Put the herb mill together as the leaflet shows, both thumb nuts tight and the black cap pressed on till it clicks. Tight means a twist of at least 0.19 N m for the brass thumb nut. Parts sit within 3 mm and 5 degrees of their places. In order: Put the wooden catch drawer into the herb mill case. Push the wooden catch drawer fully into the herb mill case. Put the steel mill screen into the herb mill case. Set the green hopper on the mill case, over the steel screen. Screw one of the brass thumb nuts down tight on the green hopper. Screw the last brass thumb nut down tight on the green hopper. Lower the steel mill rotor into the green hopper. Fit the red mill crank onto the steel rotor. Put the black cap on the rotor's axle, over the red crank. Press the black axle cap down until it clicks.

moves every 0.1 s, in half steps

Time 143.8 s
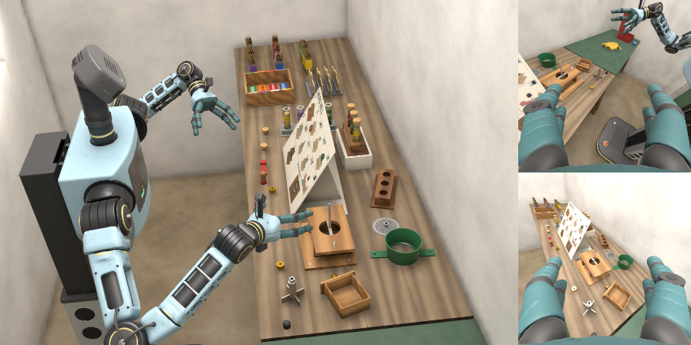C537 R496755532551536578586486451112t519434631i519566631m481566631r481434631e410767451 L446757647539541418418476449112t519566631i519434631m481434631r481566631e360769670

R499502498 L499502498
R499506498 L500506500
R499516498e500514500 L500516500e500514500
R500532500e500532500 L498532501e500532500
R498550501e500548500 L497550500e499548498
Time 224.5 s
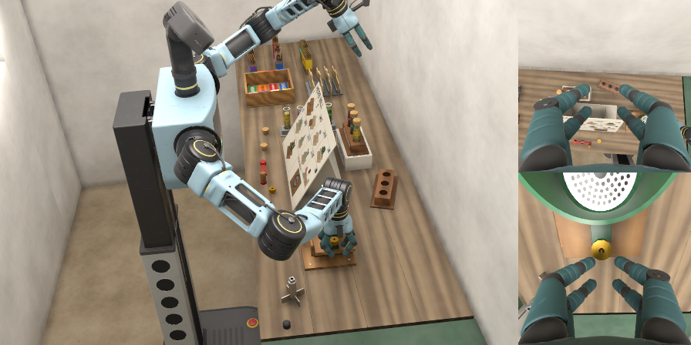C537 R534823572500600501600500507023t518480631i519519631m481520631r481480631e493748509 L561710671550587506511500401039t519527631i519472631m481473631r481527631e487707711

R520500549i500498500
R505500556i500502500
R484500552i500502501
R453502531t502511498
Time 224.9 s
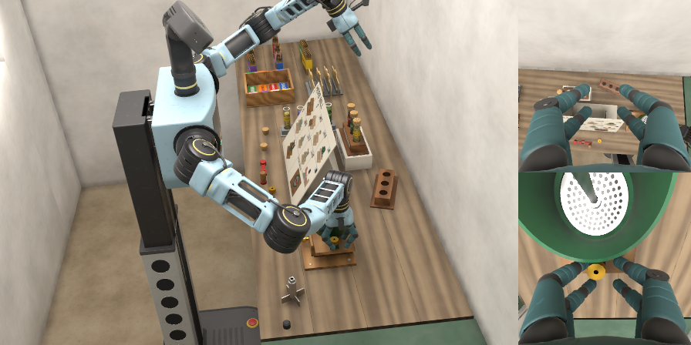C537 R534823580500600500600500507027t518476632i519520631m481520631r481480631e497750515 L561710673550587505511500401039t519527631i519472631m481473631r481527631e487707711

R440502503t501510498
R451502473t501503499
R474500456t500499500
R491502445
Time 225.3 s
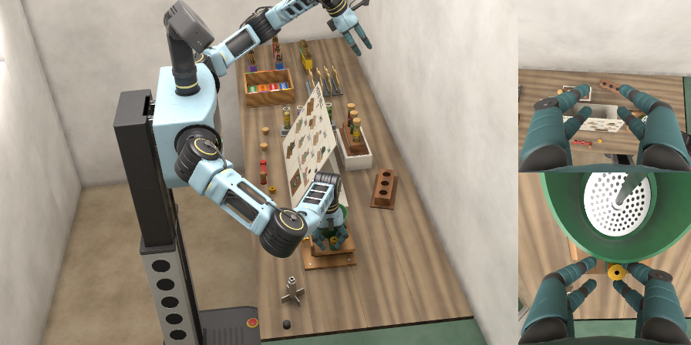C537 R527823578501600501600499507033t519481630i519530633m481520631r481480631e494750511 L561710674550587505511500401039t519527631i519472631m481473631r481527631e487707711

R516504445i500493498
R546504462t500499501i500485497
R557500494i500484497
R545500525i500492498
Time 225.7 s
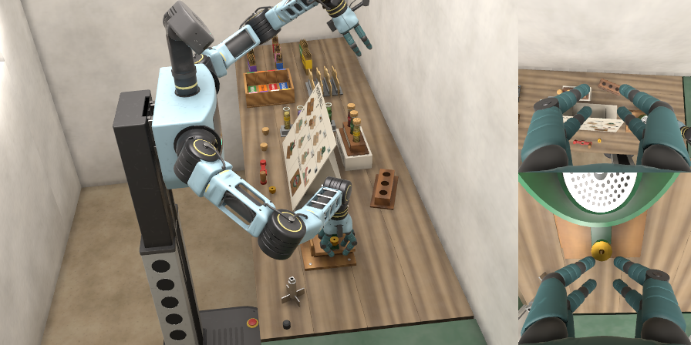C537 R533823572500600501600499506024t519480631i519520631m481520631r481480631e493748509 L561710672550587506511500401039t519527631i519472631m481473631r481527631e487707711

R521500547i500499500
R505500556t500502499i500502500
R485500551t501508498i500503501
R453502531t501511498
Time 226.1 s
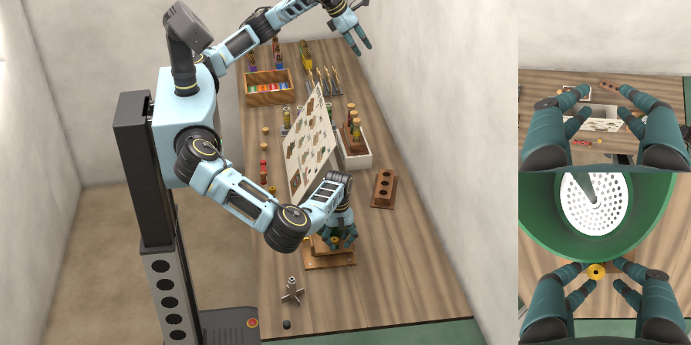C537 R534823580500600500600500507026t519477632i519520631m481520631r481480631e497750515 L561710673550587505511500401039t519527631i519472631m481473631r481527631e487707711

R439502501t500510498
R451502473t500502499
R474500456t500499500
R492502447t500497501
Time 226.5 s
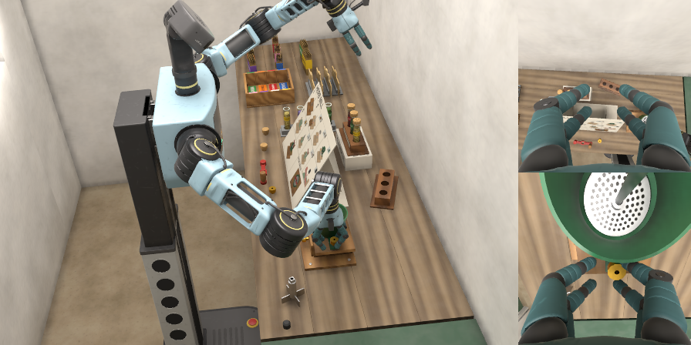C537 R527823578501600501600499507033t519481631i519530633m481520631r481480631e494750511 L561710674550587505511500401039t519527631i519472631m481473631r481527631e486707711

R516504445i500492498
R546504462i500485497
R556500492i500484497
R545500525i500492498
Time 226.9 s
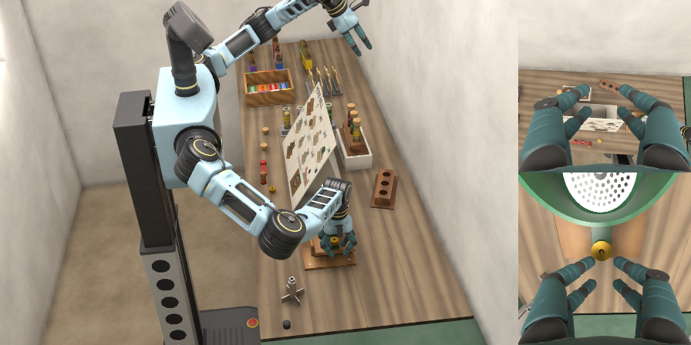C537 R534823572500600501600500507023t519479631i519518630m481520631r481480631e493748509 L561710672550587506511500401039t519527631i519472631m481473631r481527631e487707711

R521500547i500499500
R506500557i500502501
R485500551t501508498i500503501
R453500531t501512497
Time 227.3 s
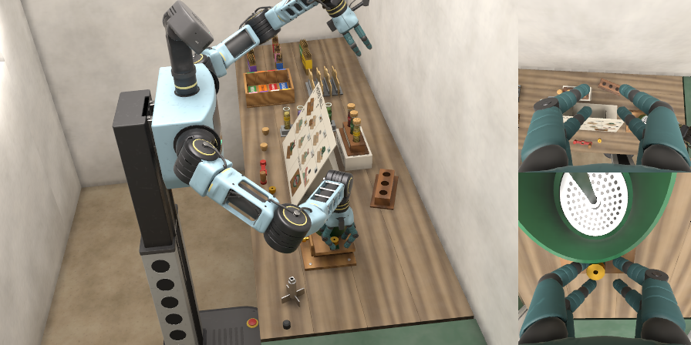C537 R534823580500600500600500507026t518476632i519519631m481520631r481480631e497750515 L561710673550587505511500401039t519527631i519472631m481473631r481527631e487707711

R436502511t501510497
R448502499t500502499
Rt500498501
Rm500499500
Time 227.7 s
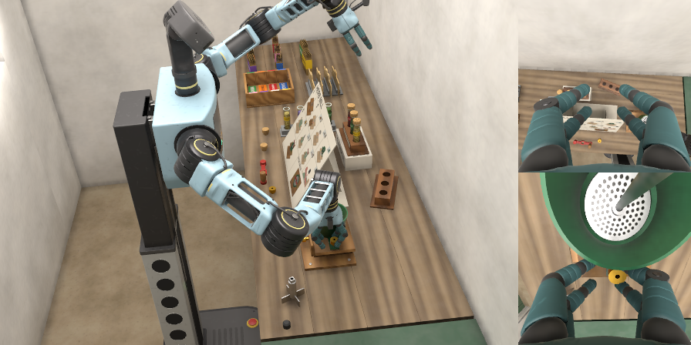C537 R527823580501600500600499507024t519481631i519521631m481523631r481480631e495750513 L561710673550587506511500401039t519527631i519472631m481473631r481527631e487707711

Rm500497500
hold
R496500498m500496500
R499502483m500495499
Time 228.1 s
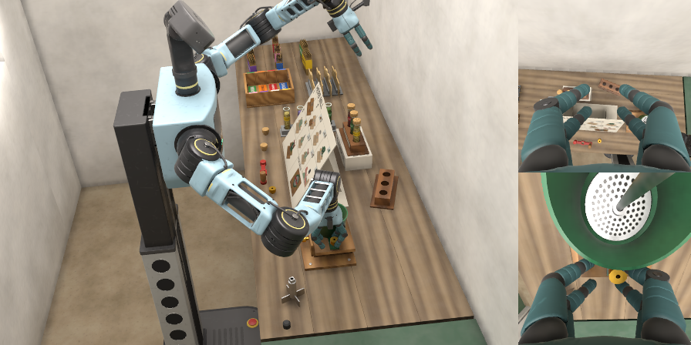C537 R526823580501600500600499506025t519480631i519521631m481523632r481480631e495750513 L561710673550587505511500401039t519527631i519472631m481473631r481527631e487707711

R500502466
R500502450m500495499
R507502440i500497499m500498499
R535504442m500501500
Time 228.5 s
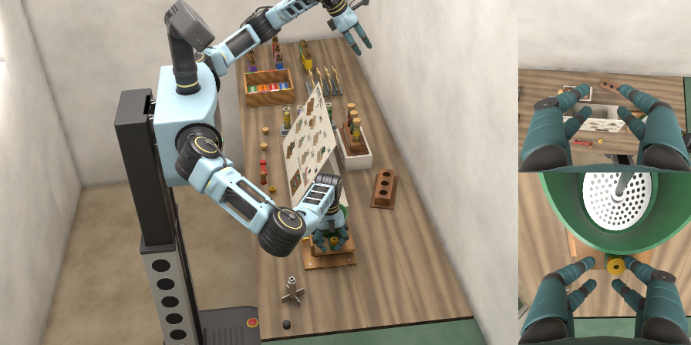C537 R528823575501600500600499507036t519480631i519532633m481518631r481480631e493749509 L561711675550587505511499401039t519527631i519472631m481473631r481527631e486707711

R557504466i500485497
R553502508i500485497
R532500538i500496499
R511500554i500501500
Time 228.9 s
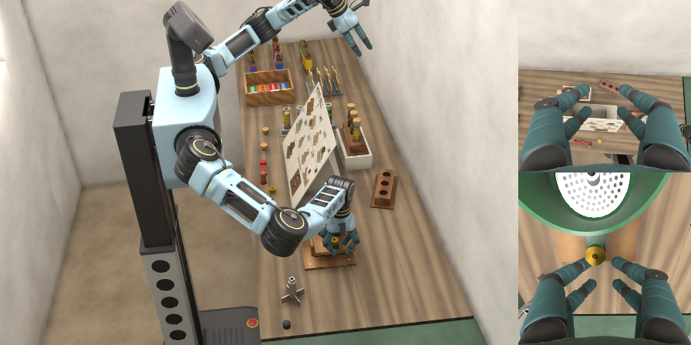C537 R534823574500600500600500507028t518473632i519518630m481519631r481480631e495749511 L561710672550587505511500401039t519527631i519472631m481473631r481527631e487707711

R498500557i500503501
R469500541t501509498m500501500
R442500517t501511498
R443502488t500506499
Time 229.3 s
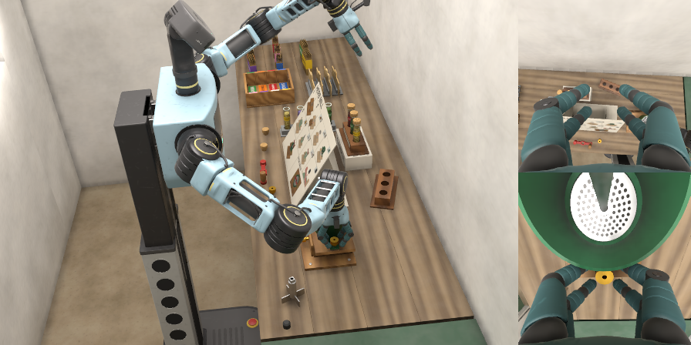C537 R531823581500600500600500507024t519480631i519520631m481520631r481480631e497750515 L561711673550587505511500401039t519527631i519472631m481473631r481527631e487707711

R462500464t500501500
R485502450t500498500
R501504442
R532504450i500489498
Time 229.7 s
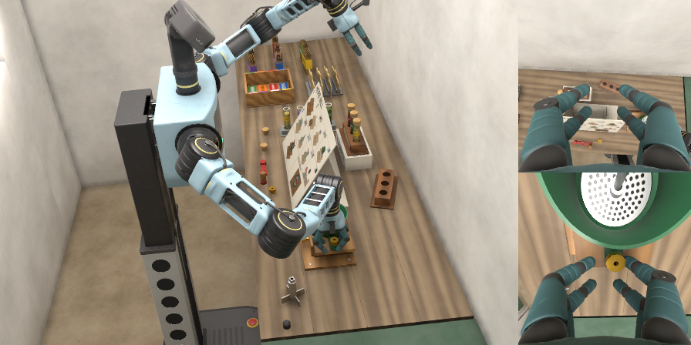C537 R528823576501600501600499507036t519480631i519532633m481520631r481480631e493749509 L561711674550587505511500401039t519527631i519472631m481473631r481527631e486707711

R555502475i500484497
R553500511i500486497
R532500538i500496499
R512502552i500501500
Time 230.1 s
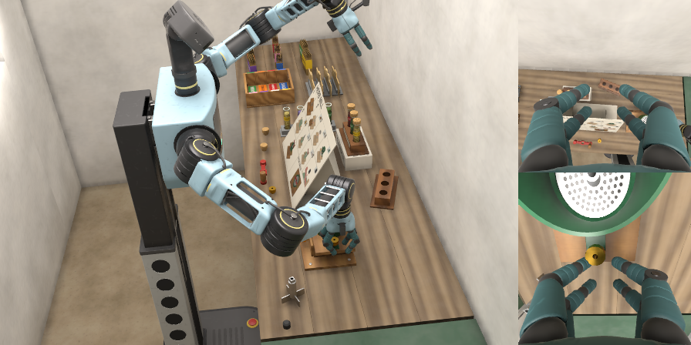C537 R534823573500600500600500507025t518476631i519517630m481520631r481480631e495749511 L561710672550587505511500401039t519527631i519472631m481473631r481527631e487707711

R498500557i500503501
R469500541t501510499
R442500517t500511498
R443502488t500506499
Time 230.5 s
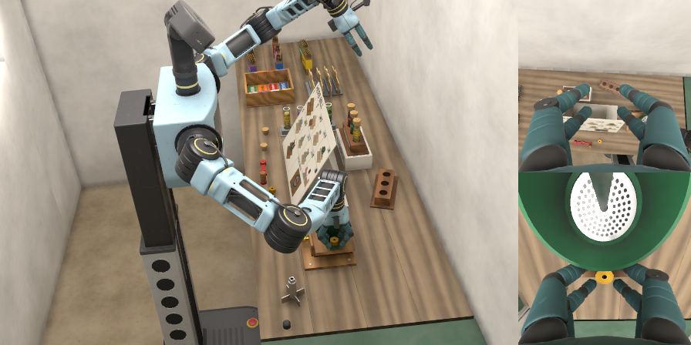C537 R531823581500600500600500507023t519480631i519520631m481520631r481480631e497750515 L561711673550587505511500401039t519527631i519472631m481473631r481527631e487707711

R462500464t499500500
R485502450t500498500
R501504442
R530504452t500499500i500489498
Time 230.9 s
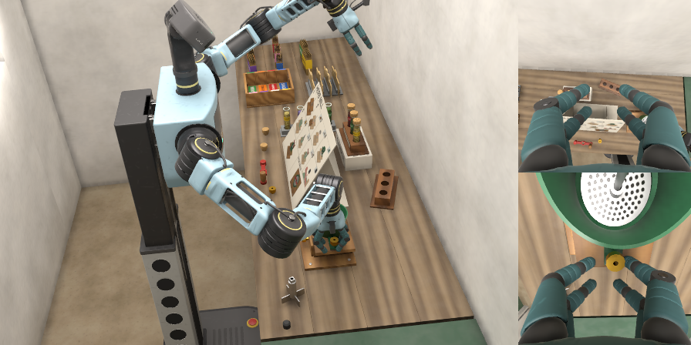C537 R528823576501600501600499507035t519480631i519532633m481520631r481480631e493749509 L561711674550587505511500401039t519527631i519472631m481473631r481527631e486707711

R555504475i500485497
R553500511i500486497
R533500537i500496499
R512500552i500501500
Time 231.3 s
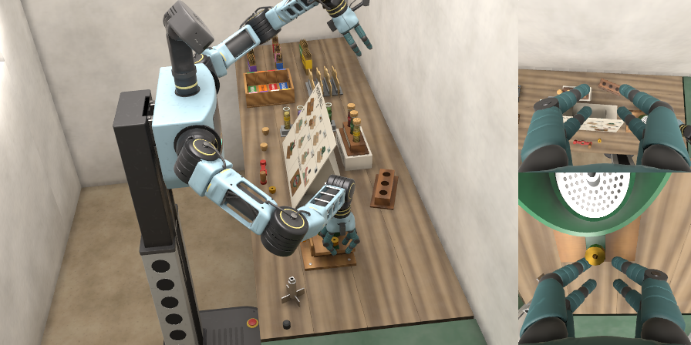C537 R535823574500600500600500507028t517473632i519517630m481520631r481480631e495748511 L561710672550587505511500401039t519527631i519472631m481473631r481527631e487707711

R498500557
R470500543t502510499
R443500522t501511498
R440502506
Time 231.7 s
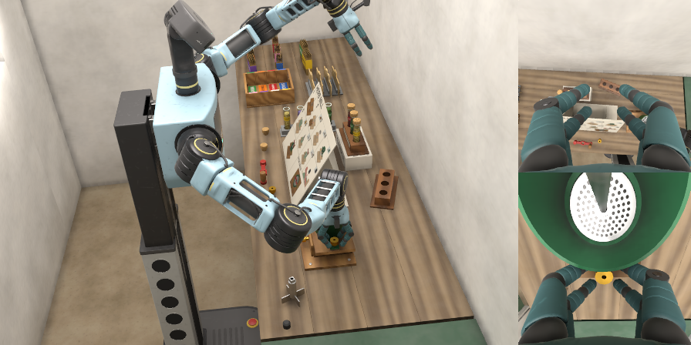C537 R530823581501600500600499507022t519481631i519519631m481520631r481480631e497750515 L561711673550587505511500401039t519527631i519472631m481473631r481527631e487707711

R459500498t500501500
R480502498t500498500
hold
Rm500496499
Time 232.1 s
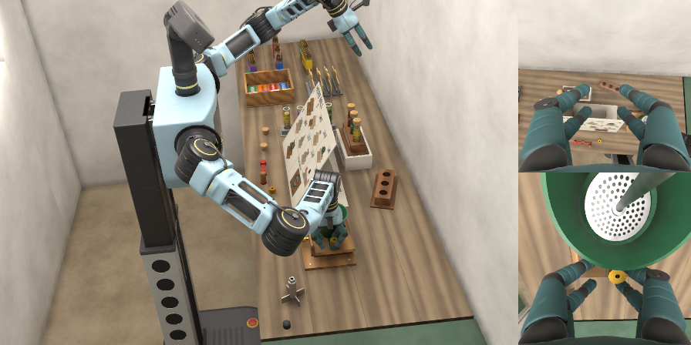C537 R527823581501600500600499507023t519480631i519520631m481523631r481480631e495750513 L561710673550587505511500401039t519527631i519472631m481473631r481527631e487707711

R496502501
R497502490m500495499
R500502474m500494499
R501502457
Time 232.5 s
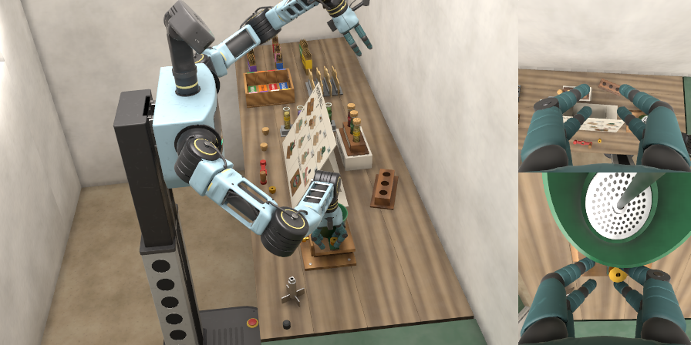C537 R527823580501600501600499507025t519480631i519521631m481520631r481480631e495750512 L561711673550587505511500401039t519527631i519472631m481473631r481527631e487707711

R501502442m500496500
R520504439i500498500m500499500
R549506449i500491499m500502500
R557504487i500485498
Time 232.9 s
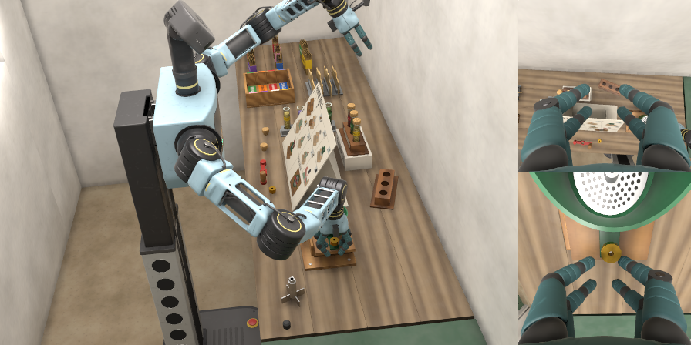C537 R530823572500600501600500507030t519480631i519526632m481518631r481480631e493748508 L561710673550587505511500401039t519527631i519472631m481473631r481527631e487707711

R545500525i500492498
R521498550i500498499
R506498557t500501500i500501500
R485500551t501507499
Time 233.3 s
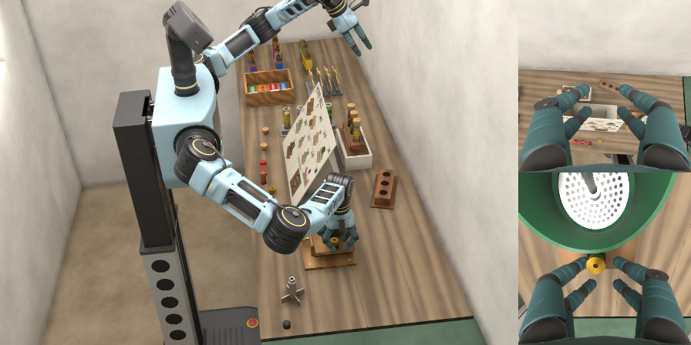C537 R534823578500600500600500507031t518472632i519519631m481520631r481480631e496749514 L561710672550587505511500401039t519527631i519472631m481473631r481527631e487707711

R453500528t501511498
R439502501t500510498
R451500473t500503500
R474500456t500499500
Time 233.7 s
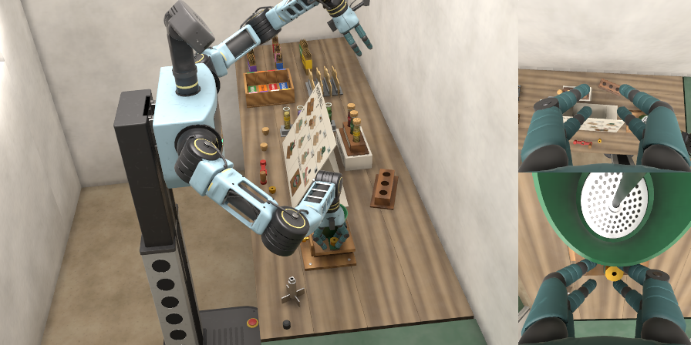C537 R527823579501600501600499507025t519482631i519523632m481520631r481480631e495750512 L561710673550587505511500401039t519527631i519472631m481473631r481527631e487707711

R491502445t500497501
R515504443
R545504460i500486497
R556502492i500485497
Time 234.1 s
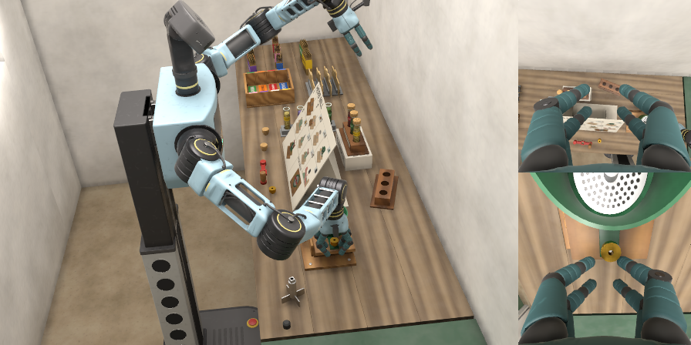C537 R531823572501600501600499507026t519480631i519522631m481520631r481480631e493748508 L561710672550587505511500401039t519527631i519472631m481473631r481527631e487707711

R545500525i500493498
R521500547i500499500
R506500557i500502501
R484500552t501507498
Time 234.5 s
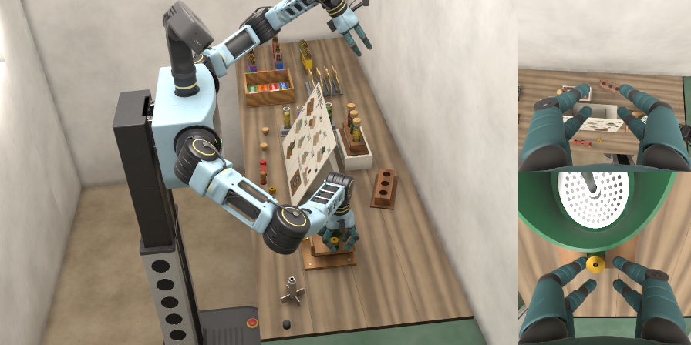C537 R534823577500600500600500507031t518471633i519519631m481520631r481480631e496749514 L561710672550587505511500401039t519527631i519472631m481473631r481527631e487707711

R453500531t501511497
R440502503t501511497
R451502473t500503500
R485502466500494500500t500499501
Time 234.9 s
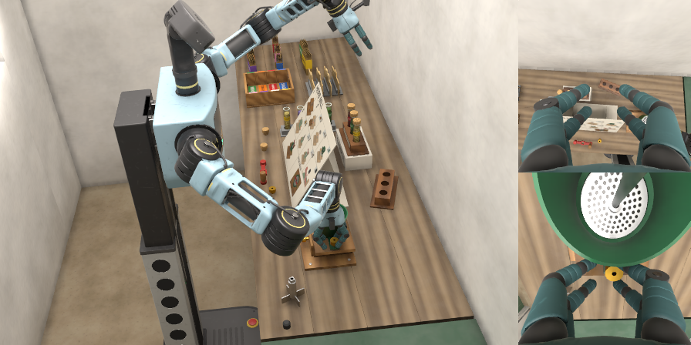C537 R527823580501600501600499507024t519482630i519523632m481520631r481480631e495749512 L561710673550587505511500401039t519527631i519472631m481473631r481527631e487707711

R518504475498484501500
R533506480498472501500
R530504483498462501500t500499500i500496499
R519504489500454500500i500496499
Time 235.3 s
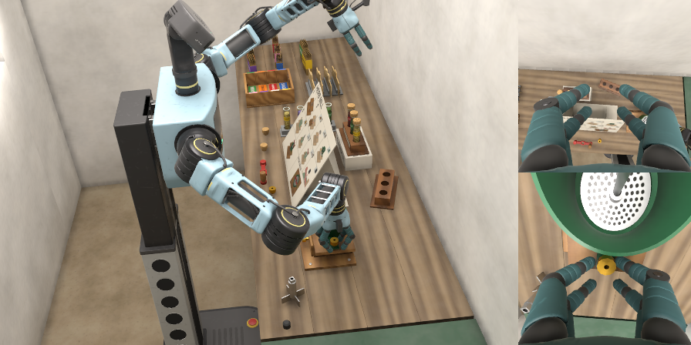C537 R532823577500600500597500523024t519480631i519521631m481520631r481480631e495748512 L561710673550587505511500401039t519527631i519472631m481473631r481527631e487707711

R510502500500452500500i500498499
R505500506499452498500
R505500506499452498500
R505500503500460500500
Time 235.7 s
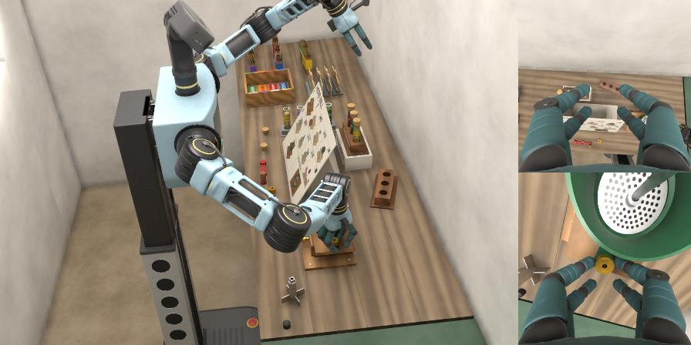C537 R533823577500600500589500546024t519480631i519520631m481520631r481480631e497747513 L561710673550587505511500401039t519527631i519472631m481473631r481527631e487707711

R503502500500474500500
hold
Ri500501500
hold
hold
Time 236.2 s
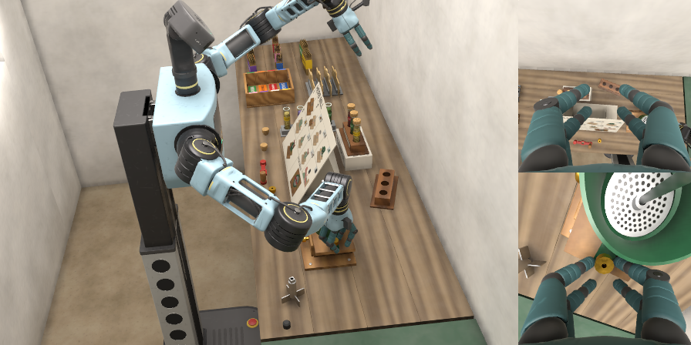C537 R533823577500600500583500556024t519480631i519520631m481520631r481480631e497747513 L561710673550587505511500401039t519527631i519472631m481473631r481527631e487707711

R497500500500502500500t500505500i500496500m500496500r500505500
hold
Rt499500500m500496500r500505500
R499502498500504500500t500499500i500501500m500496500r500505500
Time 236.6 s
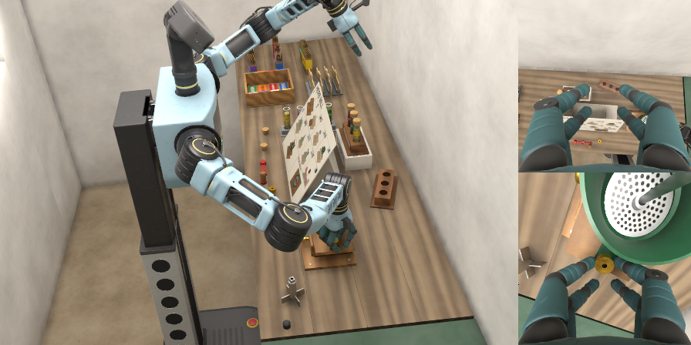C537 R533823577500600500583500555022t518481631i519519631m481516631r481485631e497747513 L561710673550587505511500401039t519527631i519472631m481473631r481527631e487707711

Rm500496501
R497502500500508500500t500502499i500498499m500499500r500501499
R496502498500518500500t500511496i500484494m500487494r500513494
R493500498500532500500t500520491i500471486m500475485r500526485
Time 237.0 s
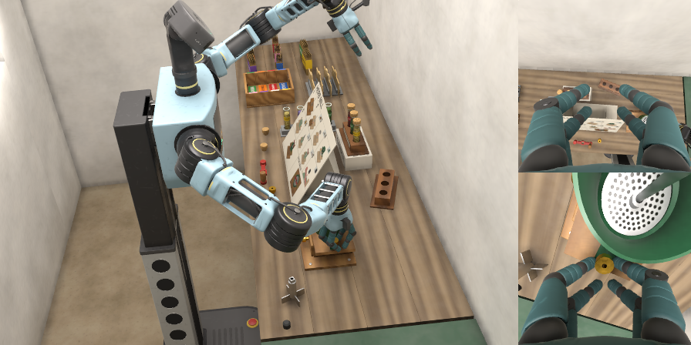C537 R533824577500600500587500550019t518483631i519518630m481508628r481493628e497747513 L561710673550587505511500401039t519527631i519472631m481473631r481527631e487707711

R492500496500540500500t500525487i500464479m500469479r500531479
R492500496500544500500t500524488i500465480m500476484r500525483
R490500498502546499500
R490500498502546499500
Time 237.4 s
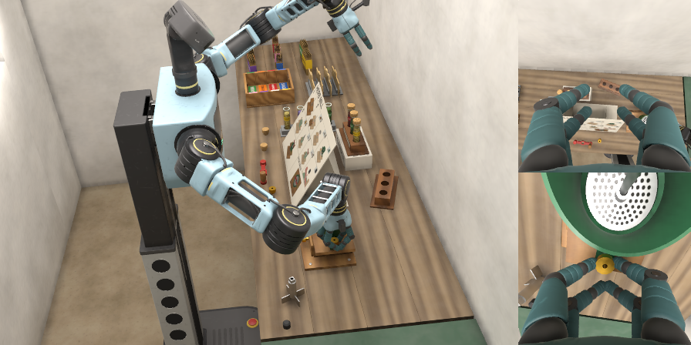C537 R532824577500600500595500530017t518484630i519517630m481506627r481496627e496748512 L561710673550587505511500401039t519527631i519472631m481473631r481527631e487707711

R490500498500546500500t501523489i500465479
R490500498500546500500
R490500498500548500500
R489500499500546500500
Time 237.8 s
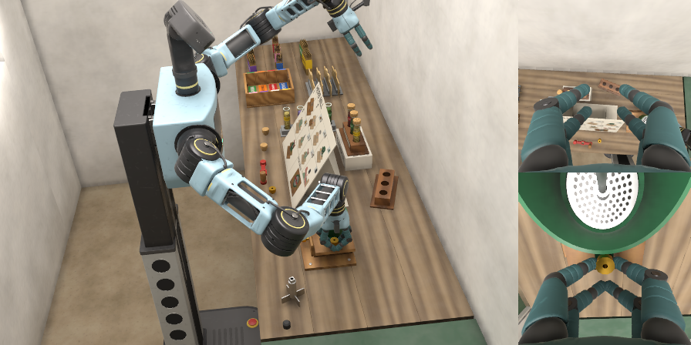C537 R531824577501600500600499501017t518484630i519517630m481506627r481496627e495749512 L561710673550587505511500401039t519527631i519472631m481473631r481527631e487707711

R492500499500538500500
R492500499500528500500
R493500501501520502500
R493500501501518502500
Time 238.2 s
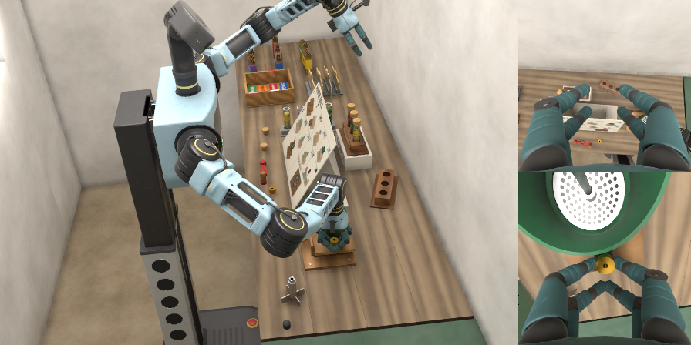C537 R530824577501600500599499485017t518484630i519517630m481506627r481496627e494750511 L561710673550587505511500401039t519527631i519472631m481473631r481527631e487707711

R494500499501516502500
R494500499500516500500
R493500501500516500500
R493500501500516500500
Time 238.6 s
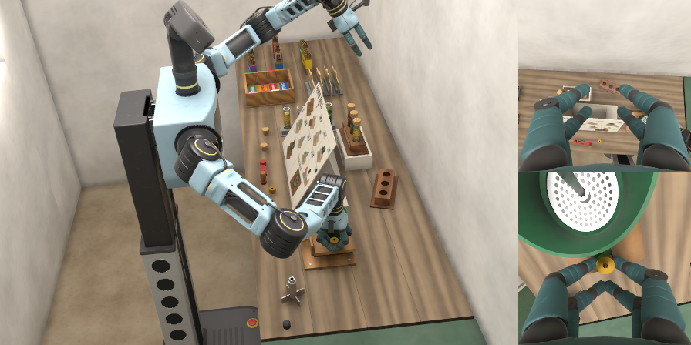C537 R530824577500600500597500477017t518484630i519517630m481506627r481496627e494750511 L561710673550587505511500401039t519527631i519472631m481473631r481527631e487707711

R493500501500516500500
R493500501500516500500
R493500501500516500500
R493500501500516500500
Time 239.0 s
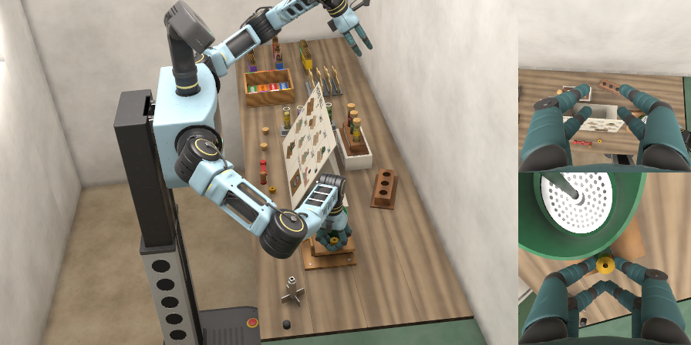C537 R530824577501600500595499469017t518484630i519517630m481506627r481496627e494751511 L561711673550587505511500401039t519527631i519472631m481473631r481527631e487707711

R493500501500516500500
R493500501500516500500
R493500501501516502500i499464479
R493500501501516502500
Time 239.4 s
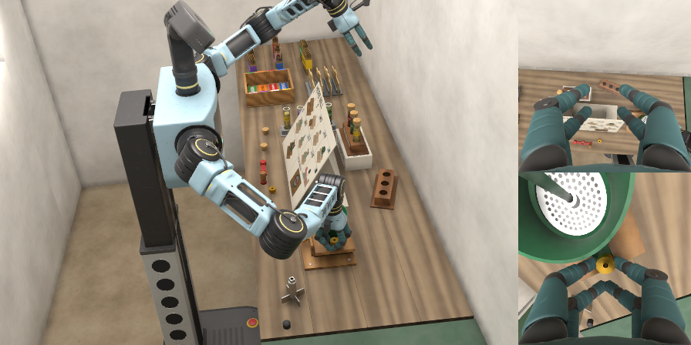C537 R529824577500600500592500460017t518484630i519518631m481506627r481496627e494751511 L561711673550587505511500401039t519527631i519472631m481473631r481527631e487707711

R493500501500516500500t501522490i499464479
R493500501500516500500i499464479
Ri499464479
Ri499463478
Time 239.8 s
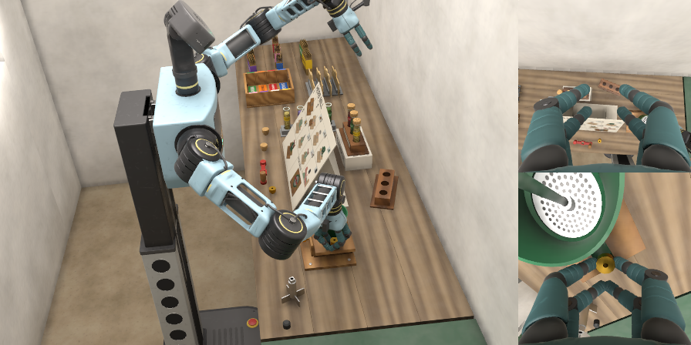C537 R529824577500600500589500454017t518484630i519518631m481506627r481496627e493751511 L561711673550587505511500401039t519527631i519472631m481473631r481527631e487707711

Ri499463478
Ri498463478
Ri498463478
Ri498463478
R497500500500500500500i498463478
Ri498463478
Ri498463478
Ri498463478
R497500500500500500500i498463478
Ri498463478
Rr500523484
Rm500477485
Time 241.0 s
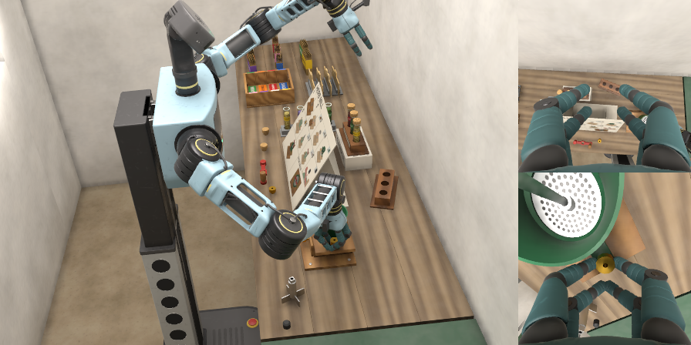C537 R529824577500600500589499454017t518484630i519518631m481506627r481496627e494751511 L561710673550587505511500401039t519527631i519472631m481473631r481527631e487707711

Rt501516493i500473486m500484490r500516489 L494504499500502500500
R496500501t500505498i500491497m500497497r500503497 L482522500501508502500
R494496499t500499500i500501500m500504500r500496500 L466544503504514505500
R494478499500504500500t500497500i500503500m500507500r500493500 L447574505505524509500
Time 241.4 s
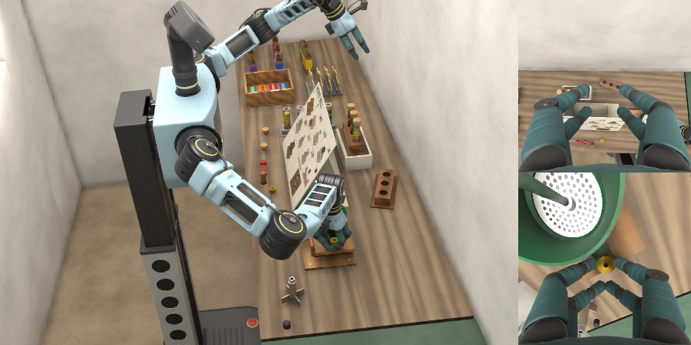C537 R529823577500600500589499454021t517483630i519520631m481508627r481493627e494751511 L558715673549587504506501400039t519527631i519472631m481473631r481527631e485709713

R494454499t500494500i500504500m500509501r500491501 L433594507507532512500
R494432499502504499500t501490501i500508500m500515503r500484503 L424608506509536514500
R493422495506506498500t501494501i500506500m500514504r500485504 L420614507508538516500
R483426486512514493500i500502500r500488503 L419616505508538516500
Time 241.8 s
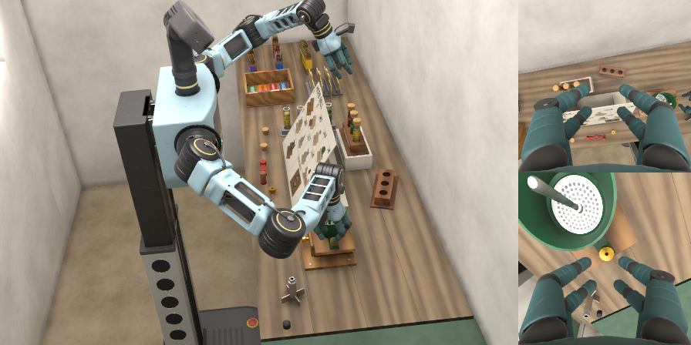C537 R528812577502600501587499451036t518475631i519527631m481523630r481478630e493748509 L546732674543590499486506401039t519527631i519472631m481473631r481527631e477716722

R471436475519522489500m500506502 L419616505508540516500
R463448468523526486500i500499500 L417616504508540516500
R463460468523526486500t500499500 L417614504508540516500
R471472475517522489500 L419616505508538516500
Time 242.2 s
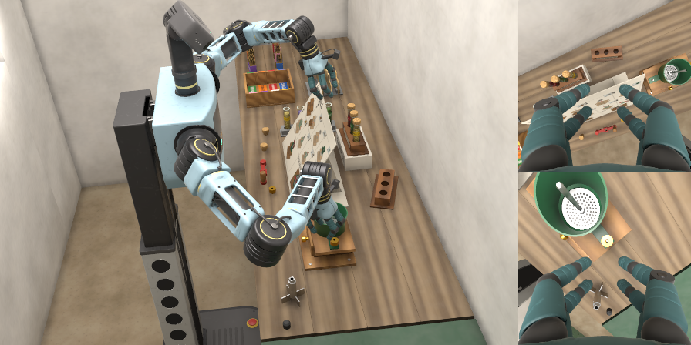C537 R523804572510599513580499440036t518474631i519526631m481526631r481474631e485743498 L533751675535594495464509407039t519527631i519472631m481473631r481527631e465722729

R477482482512516493500 L421616505508538516500
R487490490m500499500 L421616505508538516500
L421616505510540515500
L423616507510540515500
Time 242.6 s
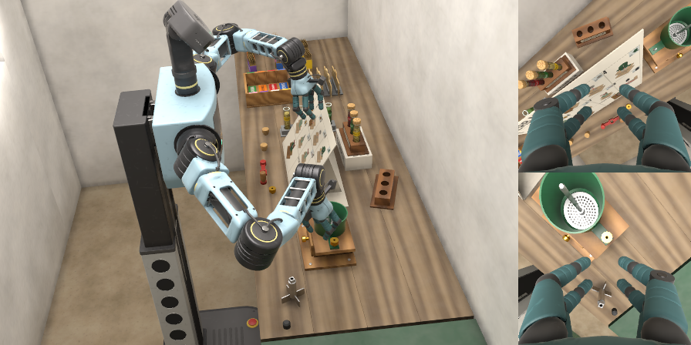C537 R521802571513598516576500436036t518474631i519526631m481526631r481474631e480741494 L521770675526596494444510418039t519527631i519472631m481473631r481527631e455725733

L427618506510540515500
L434622508507540515500
L440624509507540515500
L437624508507538515500
